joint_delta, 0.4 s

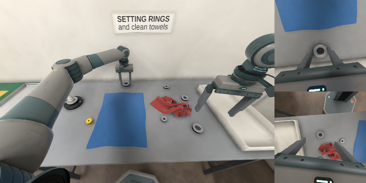R joints 104 57 -84 129 -73 98 -106, 450 -272 999, 0 0 -100, 0 100 0, 128. L joints 86 28 -87 65 86 -90 51, 755 229 846, 0 0 -100, -24 97 1, 63. Torso joints 622. Base. Camera 139 14 1352, 72 14 -68, 18 -98 0

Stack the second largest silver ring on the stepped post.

R500500500501500500501500 L535625526657526444531490 B500500500
